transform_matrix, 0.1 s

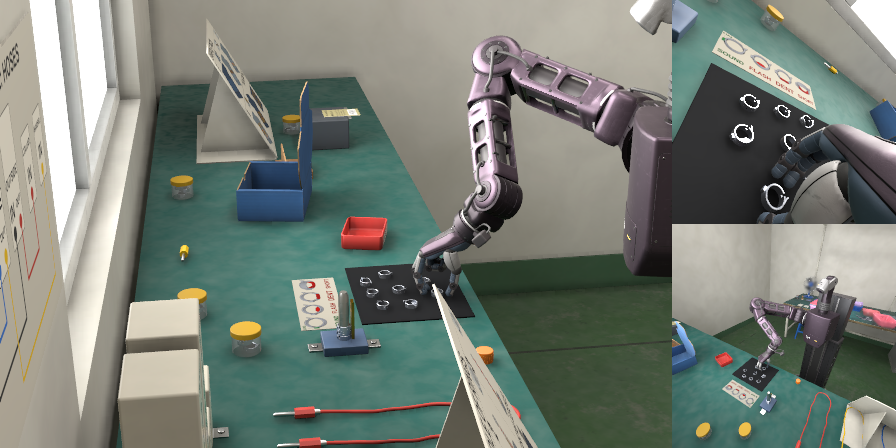R 416 -141 15, 1 0 -100, 97 -22 1, 30, tips 12 18 104, 20 61 106, 5 61 105, -8 34 55, -18 33 50. Base. Camera 332 1583 819, 14 -92 -37, -99 -14 -2
matrix: 0.224 0.975 0.006 0.416 0.975 -0.224 0.002 -0.141 0.003 0.006 -1.000 0.015; gripper: 0.030; thumb: 0.012 0.018 0.104; index: 0.020 0.061 0.106; middle: 0.005 0.061 0.105; ring: -0.008 0.034 0.055; little: -0.018 0.033 0.050
base: 0.000 0.000 0.000

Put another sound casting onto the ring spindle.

matrix: 0.224 0.975 0.004 0.416 0.975 -0.224 0.001 -0.142 0.002 0.004 -1.000 0.014; gripper: 0.021; thumb: 0.013 0.023 0.104; index: 0.020 0.055 0.105; middle: 0.005 0.057 0.105
